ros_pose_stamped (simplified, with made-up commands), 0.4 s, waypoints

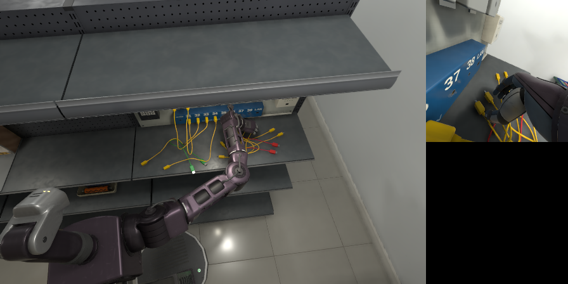R 454 -638 1108, 29 -14 -95, -31 -95 4, 33, tips 13 16 104, 18 62 105, 3 63 105, -10 63 102, -23 64 92. Base. Camera -72 -302 2001, 48 -14 -87, -29 -96 -1
pose: {position: {x: 0.4541, y: -0.6384, z: 1.1084}, orientation: {x: 0.975, y: -0.149, z: 0.157, w: 0.046}}
gripper: {position: 0.0333}
thumb: {thumb_x: 0.0126, thumb_y: 0.0165, thumb_z: 0.1043}
index: {index_x: 0.0177, index_y: 0.0621, index_z: 0.1053}
middle: {middle_x: 0.0033, middle_y: 0.0626, middle_z: 0.1050}
ring: {ring_x: -0.0101, ring_y: 0.0628, ring_z: 0.1020}
little: {little_x: -0.0233, little_y: 0.0642, little_z: 0.0915}
base: {forward: 0.0000, left: 0.0000, turn_left: 0.000}

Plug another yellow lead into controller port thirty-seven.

pose: {position: {x: 0.4610, y: -0.6388, z: 1.1030}, orientation: {x: 0.979, y: -0.151, z: 0.124, w: 0.055}}
gripper: {position: 0.0335}
thumb: {thumb_x: 0.0127, thumb_y: 0.0163, thumb_z: 0.1043}
middle: {middle_x: 0.0033, middle_y: 0.0628, middle_z: 0.1049}
little: {little_x: -0.0232, little_y: 0.0644, little_z: 0.0915}
